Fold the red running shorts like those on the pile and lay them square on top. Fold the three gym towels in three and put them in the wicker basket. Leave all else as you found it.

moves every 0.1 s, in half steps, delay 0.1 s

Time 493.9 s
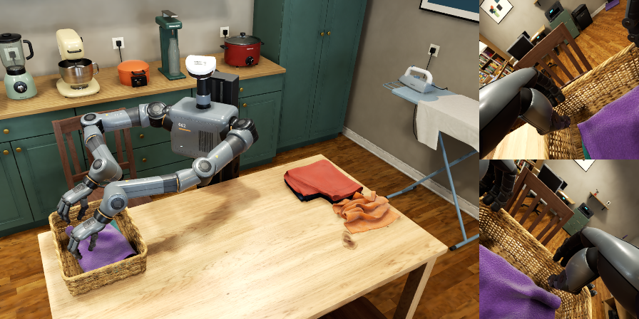C531 R353745549480597484426475438026t517525624i525568625m506569625r485569621e344701656 L374748510488599492582514555027t517475624i525431625m506431624r485431621e472709579

R500542500e500544500 L500542500e500544500
R500544500e500546500 L500544500e500546500
R500546500e500546500 L500546500e500548500
R500544500e500546500 L502544500e500546500
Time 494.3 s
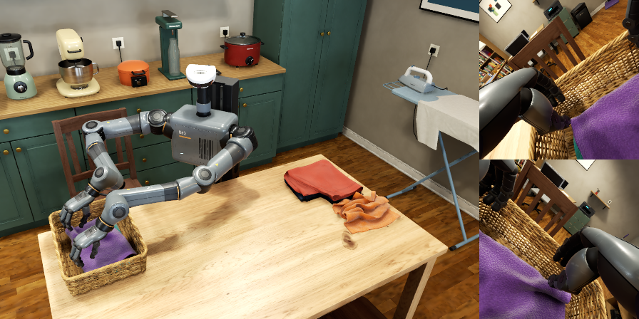C531 R354755549480597484426475438026t517525624i525568625m506569625r485569621e344711656 L374758510488599492582514555027t517475624i525431625m506431624r485431621e472719579

R500534500e500540500 L502536500e502540498
R500522500e500530500 L500522500e500530498
hold
hold
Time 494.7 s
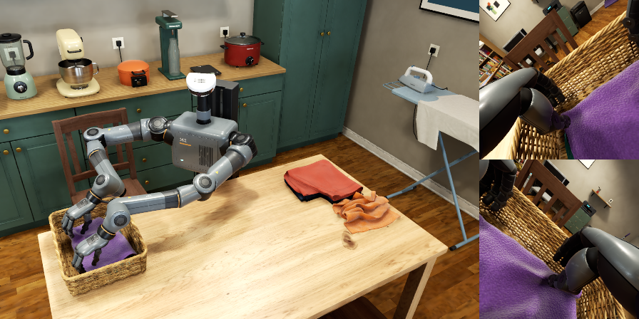C531 R354762549480597484426475438026t517525624i525568625m506569625r485569621e344719656 L374765510488599492582514555027t517475624i525431625m506431624r485431621e472727579

hold
hold
hold
R500504500 L498504500
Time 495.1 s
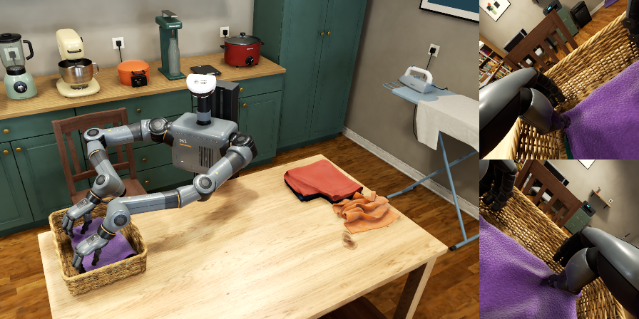C531 R353762549480597484426474438026t517525624i525568625m506569625r485569621e344719656 L374765510488599492582514555027t517475624i525431625m506431624r485431621e472728579

R498506498 L498506500
R496510498 L496508500
R494514497 L494512499
R494516495 L494516499
